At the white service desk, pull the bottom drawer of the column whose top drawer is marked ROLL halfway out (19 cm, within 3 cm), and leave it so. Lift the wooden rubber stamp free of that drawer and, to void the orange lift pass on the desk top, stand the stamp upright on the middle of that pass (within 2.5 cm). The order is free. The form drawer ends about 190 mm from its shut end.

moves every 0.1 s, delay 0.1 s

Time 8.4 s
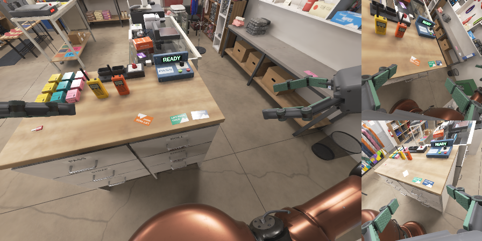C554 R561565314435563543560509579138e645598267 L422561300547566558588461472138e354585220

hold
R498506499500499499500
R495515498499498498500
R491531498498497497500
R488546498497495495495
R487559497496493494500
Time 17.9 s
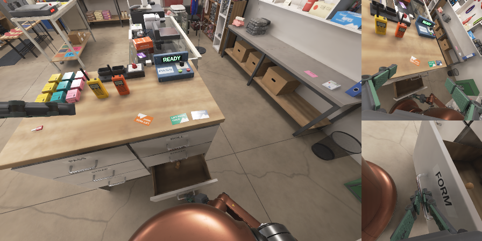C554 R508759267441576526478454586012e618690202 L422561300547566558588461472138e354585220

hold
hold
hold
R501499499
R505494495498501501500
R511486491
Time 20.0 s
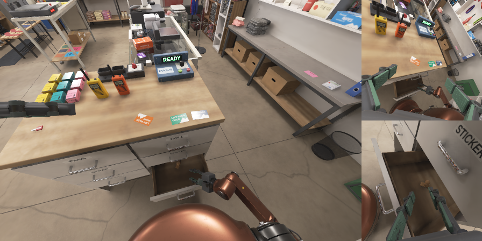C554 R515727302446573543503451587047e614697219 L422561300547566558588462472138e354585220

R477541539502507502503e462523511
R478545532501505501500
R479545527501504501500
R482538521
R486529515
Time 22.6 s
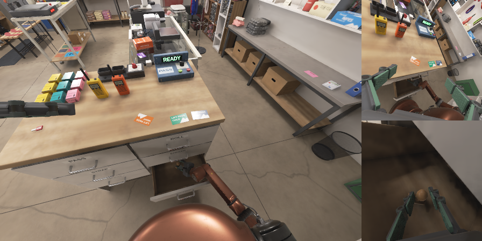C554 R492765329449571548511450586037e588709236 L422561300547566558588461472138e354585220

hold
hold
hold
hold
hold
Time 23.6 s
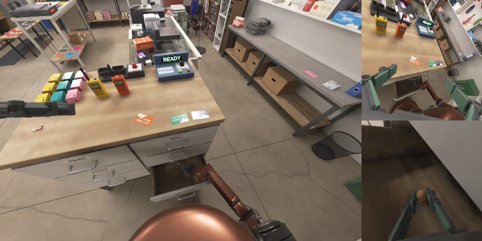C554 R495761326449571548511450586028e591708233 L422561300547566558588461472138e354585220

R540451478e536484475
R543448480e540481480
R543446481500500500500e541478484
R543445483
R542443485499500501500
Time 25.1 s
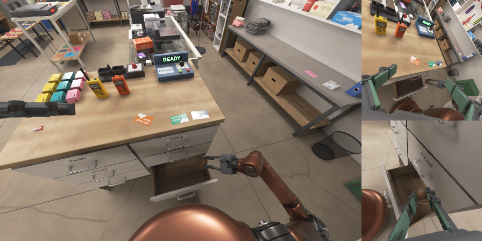C554 R536689309433569528505467594028e636676233 L422561300547566558588461472138e354585220

R488428498494492508500e502481554
R483428499495492507500
R479429500497492506500
R476431501499492506500
R473433502501492505500
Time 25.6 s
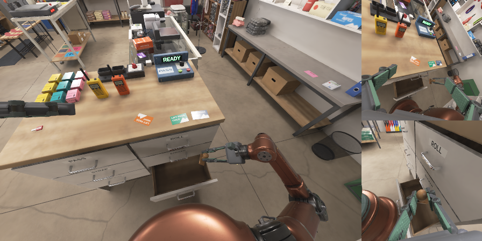C554 R531659308424564514497475597028e638667256 L422561300547566558588462472138e354585220

R470434502502492504500
R467435503504492502500
R465436504505492501500
R463438505506492500500
R461439506507492499500e467447560
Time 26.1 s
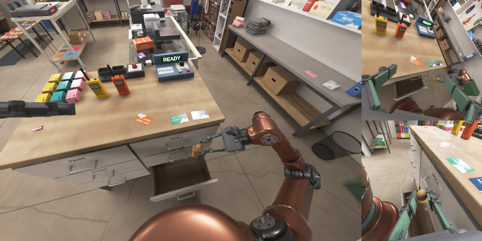C554 R517630309421561506486472595028e631643288 L422561300547566558588462472138e354585220

R459441508509492498500e460447558
R457443510510493497500e452448556
R453447513510493496500
R450451516511493496500
R446459521511493495500
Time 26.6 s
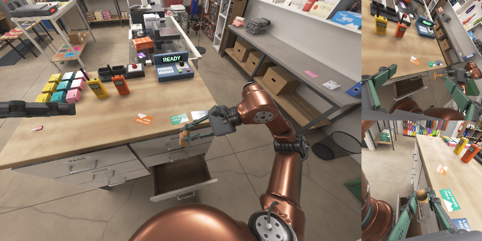C554 R501609313423564505475463589028e616625308 L422561300547566558588462473138e354585220

R443468525511494495500
R441480530511494495500
R440490534510494495500
R440501537509495496500
R441509538507496496500
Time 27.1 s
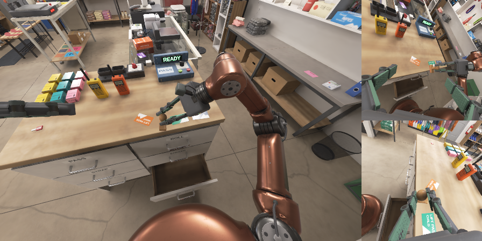C554 R478596324428569507463453580028e589609322 L422561300547566558588462473138e354585220

R444516537505498498500
R450520534
R462522526
R475521518
R487515510
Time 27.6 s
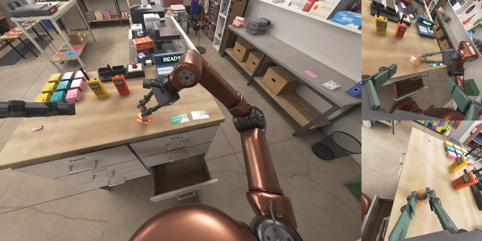C554 R456602338431572508457451576028e570608327 L422561300547566558588462472138e354585220

hold
hold
hold
hold
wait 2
R500499500496500498500
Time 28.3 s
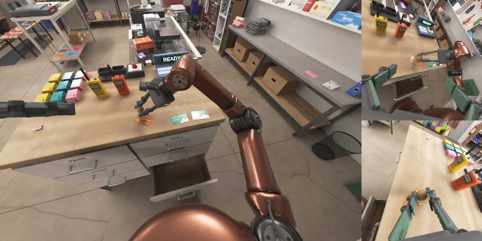C554 R452606341430571509458450576028e568610327 L422561300547566558588461472138e354585220

R500499500492500496500
R499500500488500494500
R498501501486500493500
R498502501486500493500
R499503501487500494500
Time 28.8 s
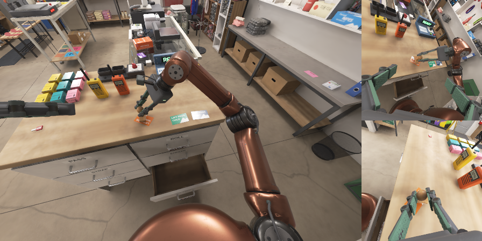C554 R452606341435576499455463581028e563608327 L422561300547566558588461472138e354585220

R499505500492501496500
R500506500
R500507499499500499500
R501507499
R501507500
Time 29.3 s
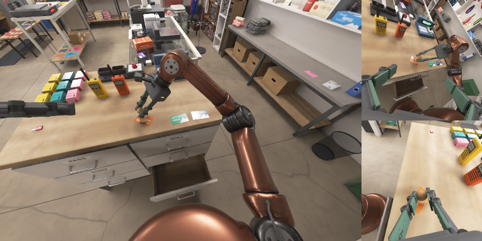C554 R451608341439579492454473585028e559608327 L422561300547566558588461472138e354585220

R500499500500500500500
R500499500
hold
hold
hold
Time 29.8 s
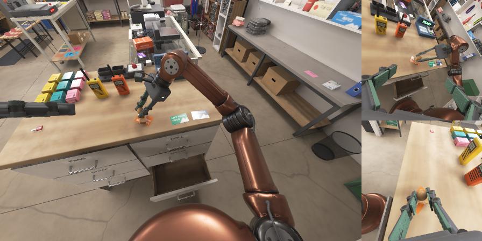C554 R451608341439579492454473585028e559608327 L422561300547566558588461472138e354585220

hold
R500500500500500500518
hold
hold
hold
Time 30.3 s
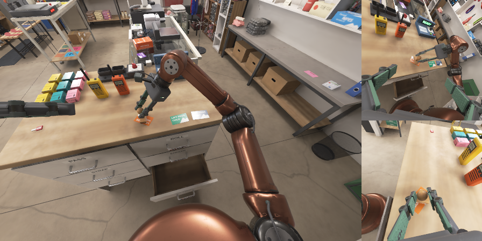C554 R451608341439579492454473585039e559608327 L422561300547566558588461472138e354585220

hold
hold
R502498500500500500511
R507491500
R514482502500500500519
R523470503
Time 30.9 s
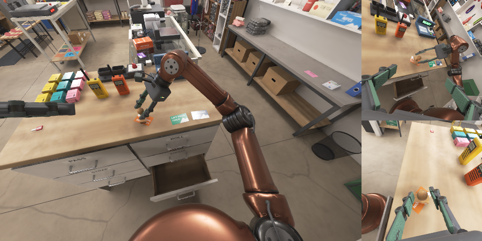C554 R452607341439579491454474585057e560606327 L422561300547566558588461472138e354585220

R530461504500500500515
R534456504
R534456504500500500510
R529462504
R522472503
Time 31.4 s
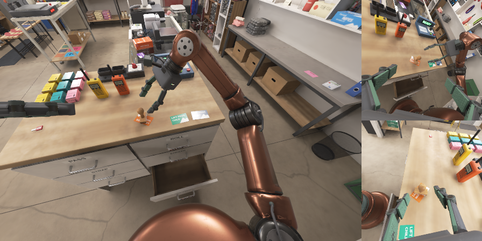C554 R463593343439579491454473585080e564599326 L422561300547566558588461472138e354585220

R513484501
hold
hold
hold
hold
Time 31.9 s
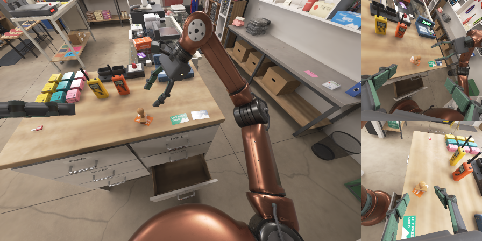C554 R469586344439579491454473585080e566595325 L422561300547566558588461472138e354585220

hold
R500499500
hold
hold
hold
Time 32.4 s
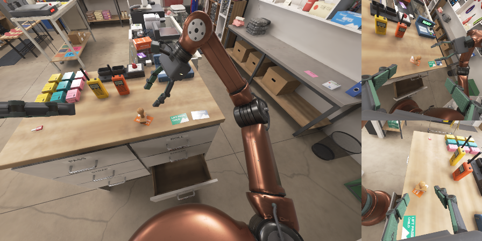C554 R469586344439579492454473585080e566595325 L422561300547566558588461472138e354585220

hold
hold
hold
hold
hold
